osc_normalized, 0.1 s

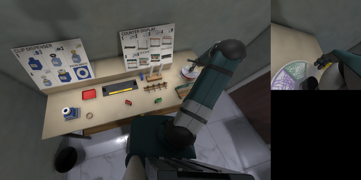R 641 -311 75, 2 2 -100, 85 -53 0, 81, tips 15 -2 124, 24 95 126, 7 94 126. Base. Head 2 62. Camera 5 175 804, 47 2 -88, 4 -100 0

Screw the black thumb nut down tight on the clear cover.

[0.000, 0.000, -0.005, -0.003, 0.000, 0.015, -0.67, 0.000, 0.000, 0.000, 0.000, 0.000, 0.000, 0.000, 0.000, 0.000, 0.000, 0.000, 0.000, 0.000, 0.000]
